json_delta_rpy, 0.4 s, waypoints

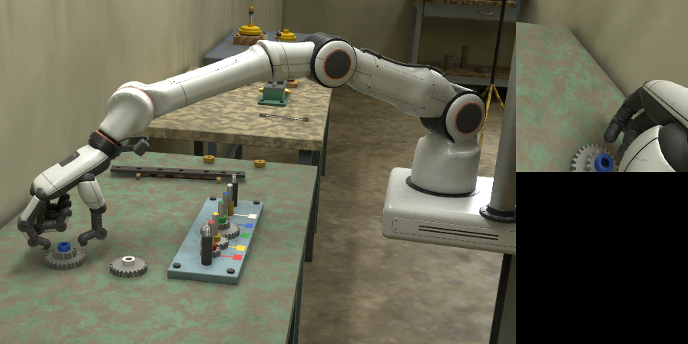R 750 552 31, -3 11 -99, 79 61 5, 29, tips 23 31 154, 23 102 156, 9 62 105, -14 57 94, -30 56 84. Base. Camera 144 1722 628, 19 -93 -32, -97 -22 5

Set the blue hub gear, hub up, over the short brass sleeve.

{"arm": {"position": {"x": 4.3, "y": -3.1, "z": -5.9}, "rotation": {"roll": 0.0, "pitch": -0.7, "yaw": -4.2}, "grip": 0.22, "thumb": {"thumb_x": -0.2, "thumb_y": -0.1, "thumb_z": 0.2}, "index": {"index_x": 0.1, "index_y": -0.2, "index_z": -0.8}, "middle": {"middle_x": 0.0, "middle_y": -0.2, "middle_z": -0.8}, "ring": {"ring_x": 0.0, "ring_y": 0.1, "ring_z": -0.8}, "little": {"little_x": 0.4, "little_y": 0.1, "little_z": -0.6}}, "base": {"forward": -0.1, "left": 0.1, "turn_left": 0.0}}
